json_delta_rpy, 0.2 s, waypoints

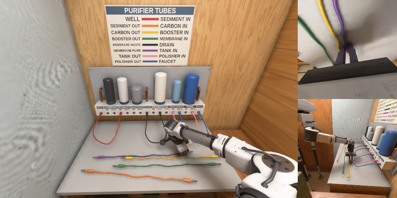R 746 -204 15, 9 -42 -91, 98 19 1, 13. Base. Head 0 28. Camera 260 0 618, 88 0 -47, 0 -100 0

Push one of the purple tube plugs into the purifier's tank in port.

{"arm": {"position": {"x": -3.0, "y": 8.0, "z": 17.0}, "rotation": {"roll": 0.1, "pitch": -0.2, "yaw": 0.1}, "grip": 0.00}, "base": {"forward": 0.1, "left": 0.0, "turn_left": 0.0}, "head": {"pan": 0.1, "tilt": 0.1}}
